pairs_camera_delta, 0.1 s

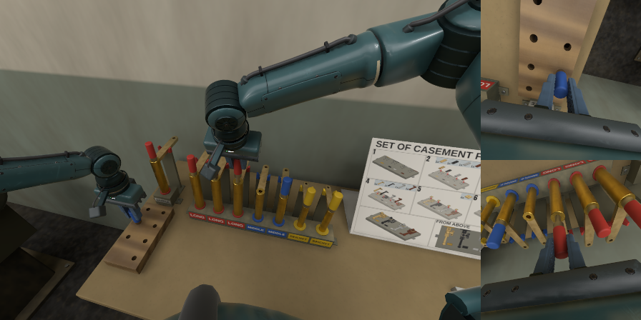R -6 8 494, 8 44 90, -97 -15 17, 20. L -318 162 591, 0 76 65, -97 -14 17, 20. Base. Camera 577, 0 -77 -64

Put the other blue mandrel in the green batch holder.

R: position x=+1 y=+4 z=+0 rotation rx=-0.4 ry=+0.4 rz=-0.2 grip=-20 | L: position x=+0 y=+0 z=+1 grip=-20 | base forward=+0 left=+0 turn_left=+0.0
